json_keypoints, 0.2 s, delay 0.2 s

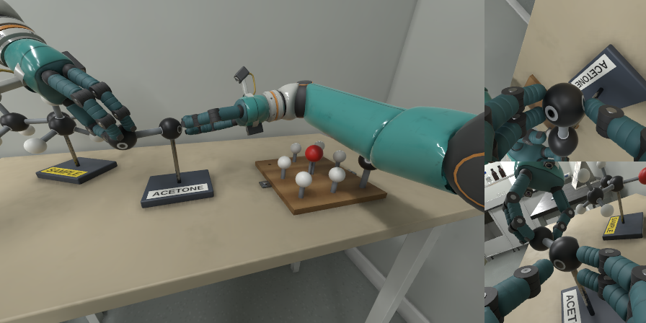R 534 110 957, -31 94 -16, 92 25 -29, 20, tips 0 -19 145, 12 18 147, -12 18 146. L 466 205 956, -4 -68 -73, 56 59 -58, 33, tips 0 25 145, 12 -25 147, -12 -24 147. Base. Head 2 24. Camera 198 3 1030, 91 3 -40, 4 -100 0
{"right": {"points": [570.4, -2.8, 976.2, 514.9, 104.7, 963.2, 552.2, 114.9, 951.4], "thumb": [0.0, -19.3, 145.2], "index": [11.5, 18.3, 146.5], "middle": [-11.5, 18.0, 146.2]}, "left": {"points": [470.8, 287.4, 1043.3, 481.0, 220.8, 940.6, 451.2, 189.8, 971.3], "thumb": [0.0, 25.2, 144.6], "index": [11.5, -25.2, 147.0], "middle": [-11.5, -24.2, 146.9]}, "base": [0.0, 0.0, 0.000], "head": [0.036, 0.416]}

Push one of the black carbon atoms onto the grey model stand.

{"right": {"points": [570.2, -3.2, 975.9, 514.6, 104.3, 962.9, 552.1, 114.6, 951.0], "thumb": [0.0, -19.4, 145.2], "index": [11.5, 18.5, 146.5], "middle": [-11.5, 18.2, 146.2]}, "left": {"points": [469.8, 289.2, 1043.8, 481.1, 224.2, 939.5, 448.6, 190.3, 973.1], "thumb": [0.0, 29.2, 144.5], "index": [11.5, -30.5, 146.6], "middle": [-11.5, -29.8, 146.0]}}
